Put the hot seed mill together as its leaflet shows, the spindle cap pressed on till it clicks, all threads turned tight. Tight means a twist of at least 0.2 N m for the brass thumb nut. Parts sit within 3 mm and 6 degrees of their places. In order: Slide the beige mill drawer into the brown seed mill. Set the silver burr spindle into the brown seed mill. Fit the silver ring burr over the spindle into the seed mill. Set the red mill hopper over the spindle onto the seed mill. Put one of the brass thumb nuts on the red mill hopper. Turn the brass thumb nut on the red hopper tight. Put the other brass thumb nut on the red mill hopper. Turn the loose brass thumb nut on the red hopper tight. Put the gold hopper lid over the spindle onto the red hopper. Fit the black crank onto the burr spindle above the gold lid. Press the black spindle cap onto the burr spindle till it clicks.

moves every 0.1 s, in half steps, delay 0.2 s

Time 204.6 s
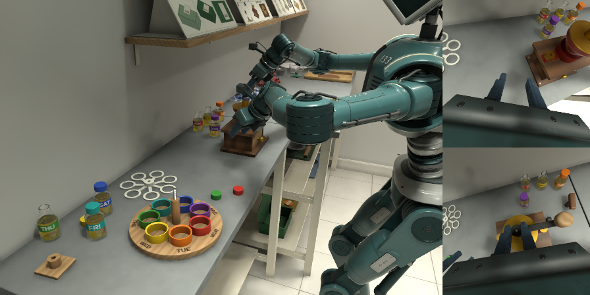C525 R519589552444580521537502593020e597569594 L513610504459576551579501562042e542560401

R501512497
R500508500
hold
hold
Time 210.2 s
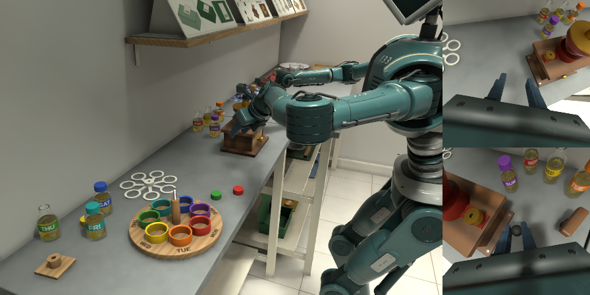C525 R531622583436575482473499596021e638581615 L513610504459576551579501562042e542560401

R541420451499508498500
R526424440500506500500
R509430431500504500500
R488432426498504501500
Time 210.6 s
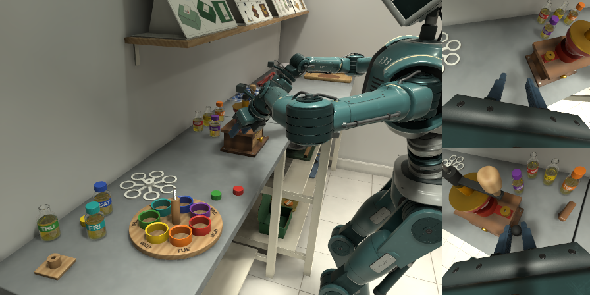C525 R540604573436575487479499598021e640575617 L513610504459576551579501562042e542561401

R471432429499506503500
R456436438499506503500
R448442449499506503500
R455454461500504504500
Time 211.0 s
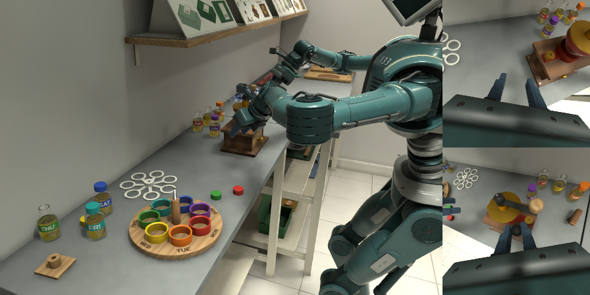C525 R535590558434574489483500599021e623572613 L513610504459576551579501562042e542561401

R469470474500502504500
R484486488499502503500
hold
hold
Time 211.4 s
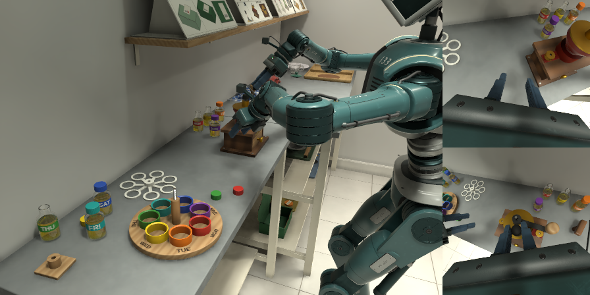C525 R527583552432573491486500599021e613569608 L513610504459576551579501562042e542561401

hold
hold
R484502500
R467504498497500499500
R461506497
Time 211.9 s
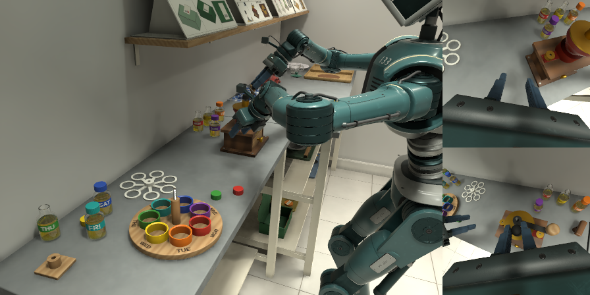C525 R526583552432573491486500599021e612570607 L513610504459576551579501562042e542561401

R467508498
R481510499
R493512499
R497514499
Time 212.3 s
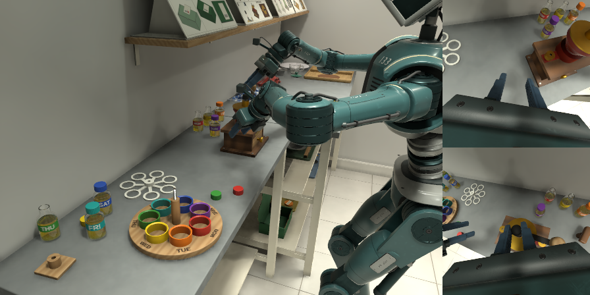C525 R519585551433573490486501599021e609570604 L513610503459576551579501562042e542561401

R500514500
R499514498
R501512497
R501510497
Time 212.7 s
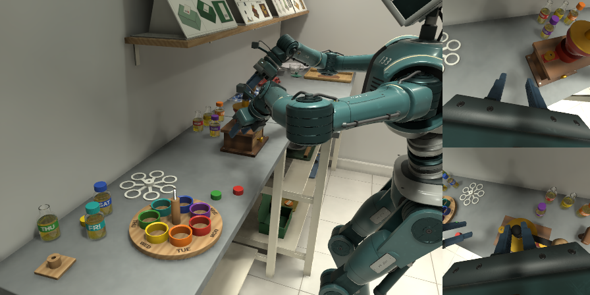C525 R519588551432573490486501599021e609572604 L513610504459576551579501562042e542561401

R501512497
hold
hold
hold
